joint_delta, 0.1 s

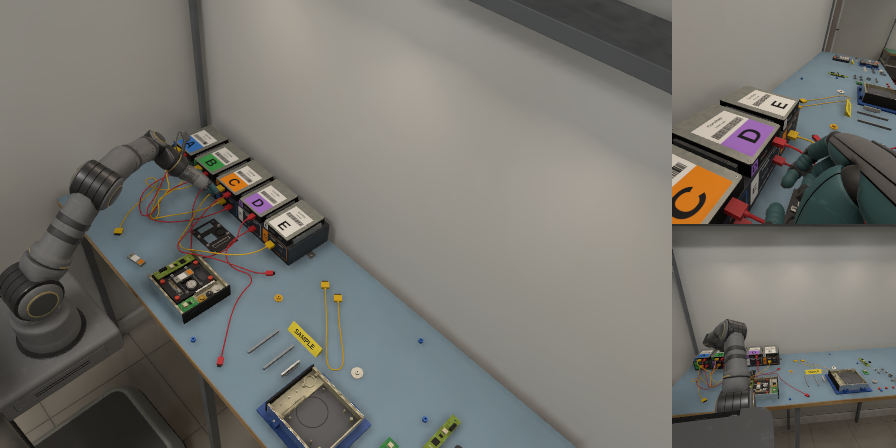R joints -1 45 35 81 104 -74 -15, 609 105 135, 58 3 -81, -3 -100 -7, 9, tips 14 24 90, 15 55 92, 5 37 62. Torso joints 564. Base. Camera -49 -870 1203, 55 43 -72, 69 -72 10

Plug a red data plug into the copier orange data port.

R504483506510509494495501t500500500i500500500m500500500 B500500500
